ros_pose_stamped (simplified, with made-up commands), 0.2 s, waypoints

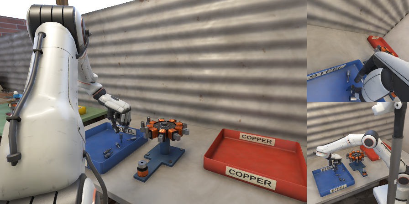R 504 454 79, 0 0 -100, 70 -71 0, 5, tips 21 48 176, 23 84 178, 10 64 90, -14 60 80, -31 59 72. Base. Camera 33 -207 414, 71 66 -24, 67 -74 -3
pose: {position: {x: 0.5042, y: 0.4537, z: 0.0791}, orientation: {x: -0.926, y: -0.378, z: 0.000, w: 0.002}}
gripper: {position: 0.0049}
thumb: {thumb_x: 0.0211, thumb_y: 0.0477, thumb_z: 0.1762}
index: {index_x: 0.0226, index_y: 0.0841, index_z: 0.1778}
middle: {middle_x: 0.0097, middle_y: 0.0637, middle_z: 0.0899}
ring: {ring_x: -0.0140, ring_y: 0.0604, ring_z: 0.0796}
little: {little_x: -0.0310, little_y: 0.0593, little_z: 0.0724}
base: {forward: 0.0000, left: 0.0000, turn_left: 0.000}

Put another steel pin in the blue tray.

pose: {position: {x: 0.5101, y: 0.4389, z: 0.1100}, orientation: {x: -0.899, y: -0.437, z: 0.001, w: 0.002}}
gripper: {position: 0.0056}
thumb: {thumb_x: 0.0213, thumb_y: 0.0481, thumb_z: 0.1760}
index: {index_x: 0.0216, index_y: 0.0861, index_z: 0.1778}
middle: {middle_x: 0.0097, middle_y: 0.0617, middle_z: 0.0944}
ring: {ring_x: -0.0140, ring_y: 0.0594, ring_z: 0.0841}
little: {little_x: -0.0310, little_y: 0.0563, little_z: 0.0764}
base: {forward: 0.0001, left: -0.0002, turn_left: 0.000}
